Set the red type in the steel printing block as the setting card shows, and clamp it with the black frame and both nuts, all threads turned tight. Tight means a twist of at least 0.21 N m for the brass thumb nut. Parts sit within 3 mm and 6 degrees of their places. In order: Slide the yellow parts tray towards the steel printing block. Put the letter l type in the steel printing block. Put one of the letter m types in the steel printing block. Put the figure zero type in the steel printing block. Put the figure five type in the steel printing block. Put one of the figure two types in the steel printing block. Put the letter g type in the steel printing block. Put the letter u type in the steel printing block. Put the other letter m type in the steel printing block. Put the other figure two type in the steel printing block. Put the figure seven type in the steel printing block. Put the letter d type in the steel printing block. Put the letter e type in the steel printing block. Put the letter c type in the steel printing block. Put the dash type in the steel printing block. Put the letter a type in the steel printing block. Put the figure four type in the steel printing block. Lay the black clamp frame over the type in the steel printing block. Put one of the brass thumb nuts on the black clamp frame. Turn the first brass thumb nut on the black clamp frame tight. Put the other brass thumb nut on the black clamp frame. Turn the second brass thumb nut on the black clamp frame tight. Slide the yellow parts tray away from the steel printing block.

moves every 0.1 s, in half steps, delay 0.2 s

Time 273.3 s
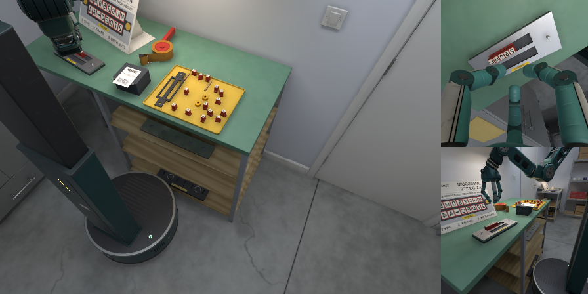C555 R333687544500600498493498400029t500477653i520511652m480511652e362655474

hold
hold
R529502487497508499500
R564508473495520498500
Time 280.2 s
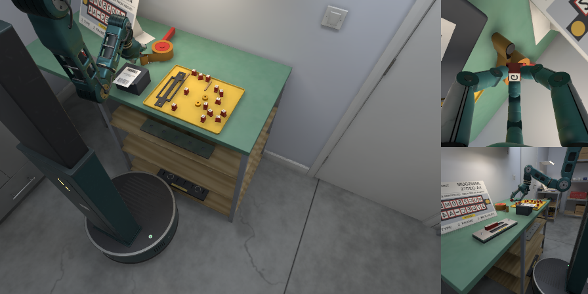C555 R400701529506568573529429564014t500482653i515509653m491505651e390674437

R381506546482522538500
R380506540474522537500
R378506535466524532500
R375506529457528527500
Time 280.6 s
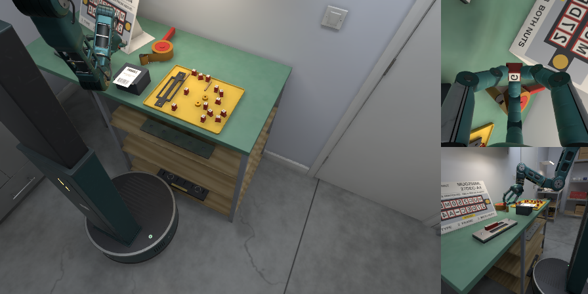C555 R374703538499580560557451566014t500482653i515509653m491505651e388671450

R375506523449532524500
R383510515442538518500
R398514506437546510500
R424520500443544505500
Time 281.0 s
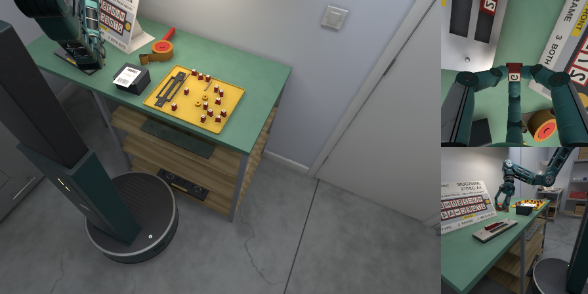C555 R348705541498597525579486559014t500482653i515509653m491505651e379662471

R458528498461532501500
R484526498480520500500
R497512497492508501500
R499502498
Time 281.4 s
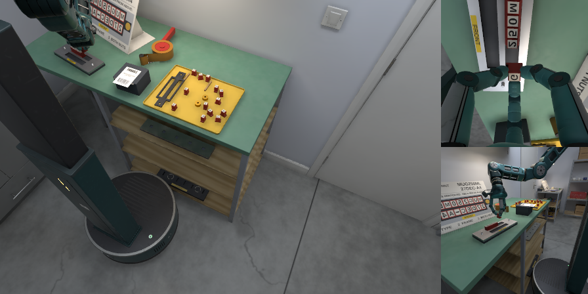C555 R340710540501600501590499543014t500482653i515509653m491505651e373652483

hold
hold
hold
hold
